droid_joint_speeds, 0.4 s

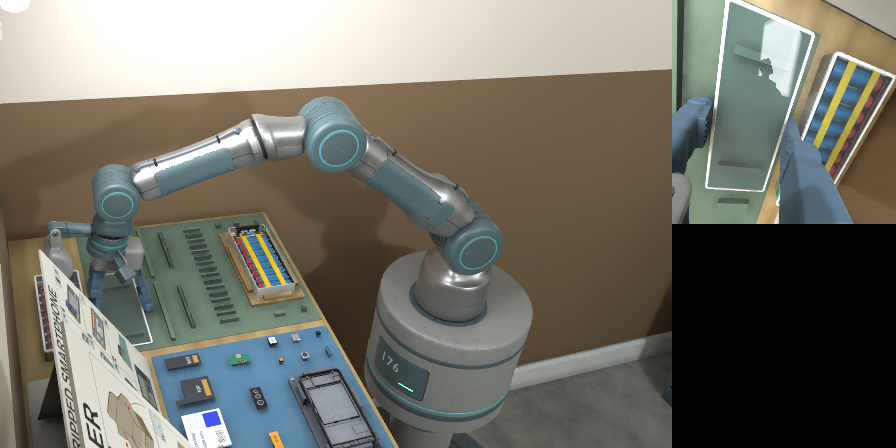R joints 26 47 63 1 60 85, 688 -323 15, 15 -6 -99, 92 -37 16, 78. Torso joints 36. Base. Camera 1198 658 958, -63 -55 -55, -71 69 13

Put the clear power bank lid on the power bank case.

[0.00, -0.02, -0.02, 0.00, 0.04, 0.00, 0.19, 0.000, 0.000, 0.000, 0.000]
